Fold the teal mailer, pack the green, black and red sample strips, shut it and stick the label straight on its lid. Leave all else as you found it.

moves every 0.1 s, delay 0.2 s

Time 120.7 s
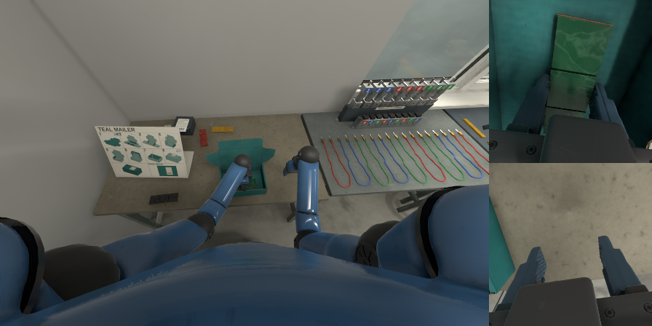C558 R562690353498598519599500510064e556654265 L499715348500600500511500401049e464647277

hold
hold
hold
hold
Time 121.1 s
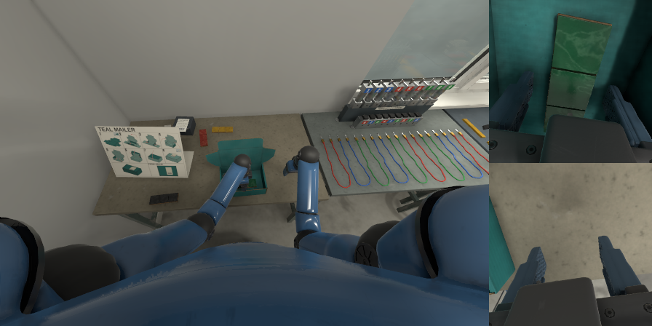C558 R562690353498598519599500510064e556654265 L499715348500600500511500401084e464647277

hold
L500499500
hold
L500498500
L500497500
L498485500
L495465500
L492453499
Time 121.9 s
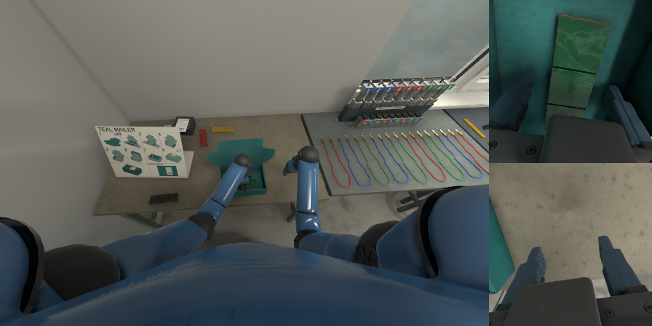C558 R562690353498598519599500510064e556654265 L499714348500600500511500401084e464647277

L489453498
L481463497
L468478497
L457490496
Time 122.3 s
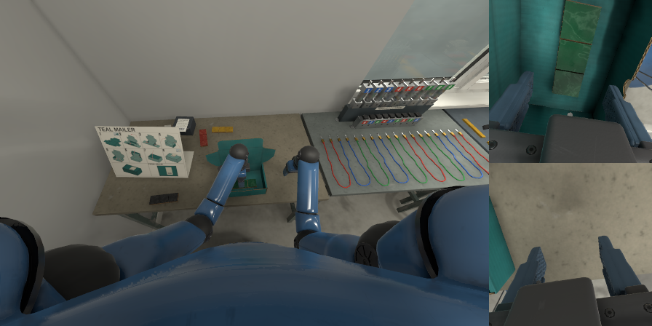C558 R562690353498598519599500510064e556654265 L493693348501600501511501401084e461648276

L450497495
L448500494
L448501493
L449504492500499501500
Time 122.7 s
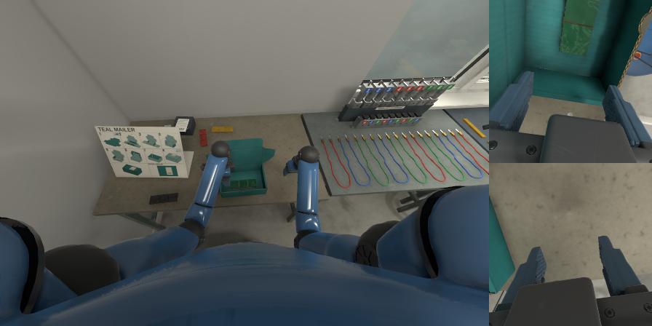C558 R562690353498598519599500510064e556654265 L475690346501600500511500401084e456650272

L450507490
L451510488
L451511487
L451511487
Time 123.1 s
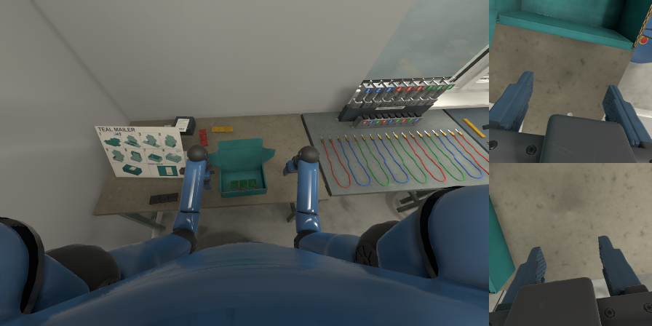C558 R562690353498598519599500510064e556654265 L453692342501600500511500401084e449652265

L451511487
L451512486
L451512487500499500500
L451511487
